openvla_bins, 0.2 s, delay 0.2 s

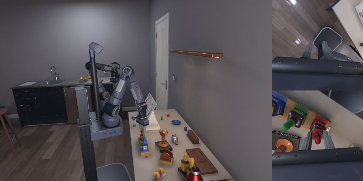R 55 345 1397, 4 97 26, -61 -18 77, 29. L -253 -32 1999, 4 96 26, 77 13 -63, 25. Base. Camera 808, -4 -96 -26

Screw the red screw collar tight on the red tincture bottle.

128 129 128 127 107 123 91 128 128 128 128 128 128 58 128 128 128
